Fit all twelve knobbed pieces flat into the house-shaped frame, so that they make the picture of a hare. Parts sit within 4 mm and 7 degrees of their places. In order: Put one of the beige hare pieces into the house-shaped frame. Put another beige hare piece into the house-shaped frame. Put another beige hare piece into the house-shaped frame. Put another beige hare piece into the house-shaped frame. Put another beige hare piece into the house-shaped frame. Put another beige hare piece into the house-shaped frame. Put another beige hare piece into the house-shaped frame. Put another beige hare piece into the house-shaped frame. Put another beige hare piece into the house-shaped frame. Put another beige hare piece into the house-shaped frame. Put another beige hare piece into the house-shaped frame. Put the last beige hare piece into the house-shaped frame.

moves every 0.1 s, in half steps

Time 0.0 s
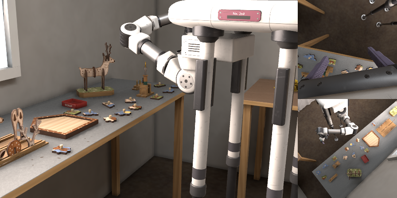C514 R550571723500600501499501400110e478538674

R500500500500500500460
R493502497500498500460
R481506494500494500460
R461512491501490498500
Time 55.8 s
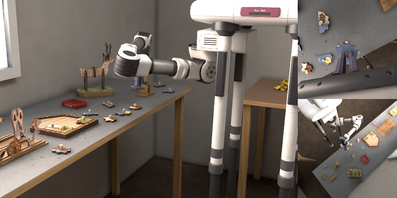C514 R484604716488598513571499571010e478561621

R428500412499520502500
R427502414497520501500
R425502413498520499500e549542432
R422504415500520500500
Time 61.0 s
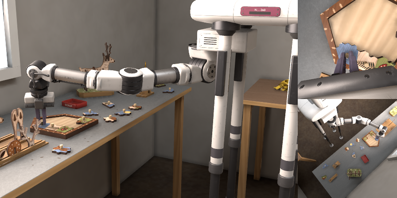C514 R389624632497598518599500516010e480576616

hold
hold
hold
R500496500
R502486501
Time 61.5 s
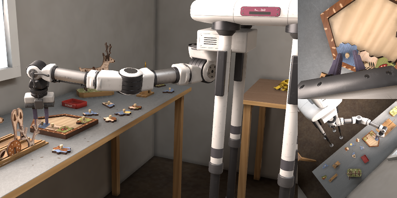C514 R389624632497598518599500516030e480576616

R505474504
R520464515500498500500
R541460527502496501500
R569466543502490501500e545512436
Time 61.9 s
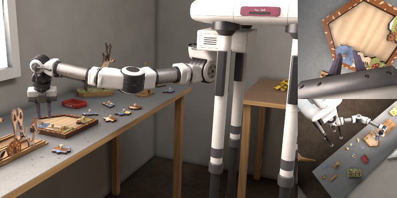C514 R393618635497598518599500517030e483574611

R588476555504486500500e556528432
R597486563506484500500e556530436
R597492563506482500500
R599494564506480500500
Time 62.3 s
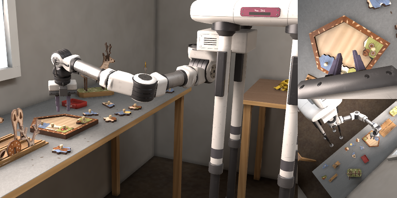C514 R409614645494598520597501526030e494579598

R598496566506480500500
R598498566506480500500
R598500566506478500500
R599502564508478501500
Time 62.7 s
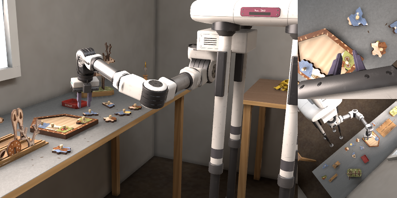C514 R431613660489597522591501541030e503583591

R599502564508480501500
R599504564506480500500e522524489
R598506566506480500500
R597508565506482502500
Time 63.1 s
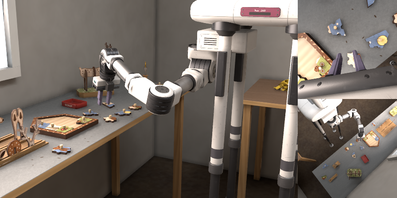C514 R451614673484596524584501554030e508588588

R595510564504484502500
R586514559504488502500
R572516551504490500500
R548520537
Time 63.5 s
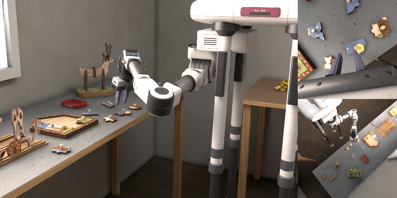C514 R468617685479595525578501562030e507589589

R525522523
R508518512500500500500
R502512505
hold
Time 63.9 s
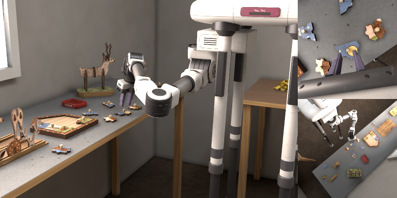C514 R472620688479595525578500563030e506591590

hold
hold
R498512506
R496524509
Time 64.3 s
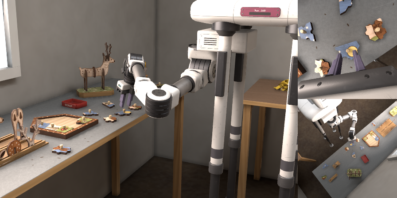C514 R472621688479595525578500563030e506591590

R495532511
R494530509
R495524507
R497516503
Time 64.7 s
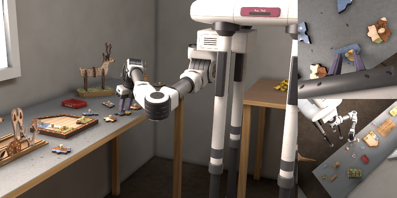C514 R470628690480595525578500563030e505594591

R497510501
hold
R500502500
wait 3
R500500500500500500470
hold
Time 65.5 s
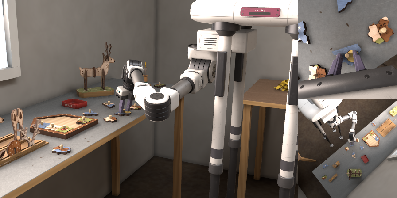C514 R470629690479595525578500563030e506594591

hold
hold
hold
hold
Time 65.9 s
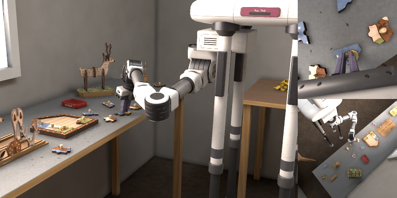C514 R470629690479595525578500563010e506594591

R500492500
R500480500
R491464496500496500500
R475452488500492500500
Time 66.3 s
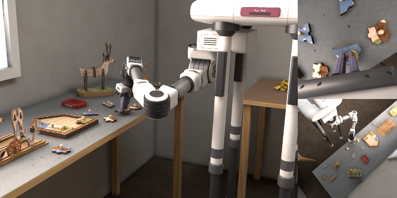C514 R469624690479595525577500564010e505592592

R451448476500486500500
R426452465500480500500e490474503
R410460457500474500500e493480501
R402468454500470500500
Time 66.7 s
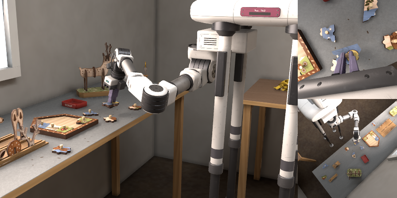C514 R456615684477595522568500573010e503587592

R399476450500466500500
R399482450499464502500
R398488452499464502500
R398494452499462502500
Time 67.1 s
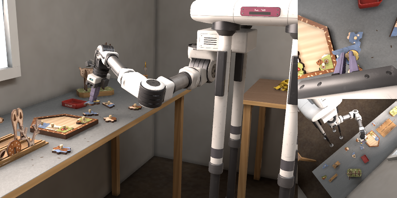C514 R433611673472595515546500589010e500583593

R397498450500460500500
R397502450500460500500
R397504452499462502500
R398504452499464502500
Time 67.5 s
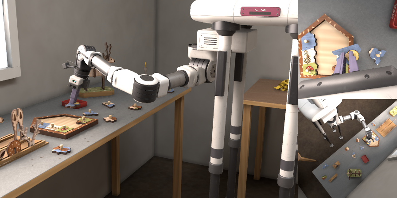C514 R413611662469595507520500598010e494579598

R398506452499466502500
R397510450499468502500
R404512455497474501500
R415514459497480501500
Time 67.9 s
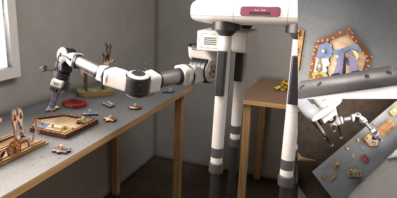C514 R393613653469595500500500600010e487577606

R435516469499486502500
R456520480499490502500
R476520490
R491518496
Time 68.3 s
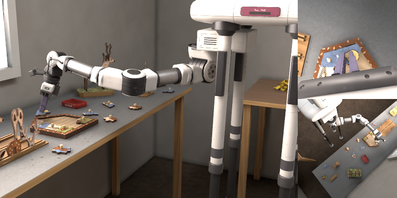C514 R385616649468595498493500600010e483576611

R498512499
R500506500
hold
hold
R500502500
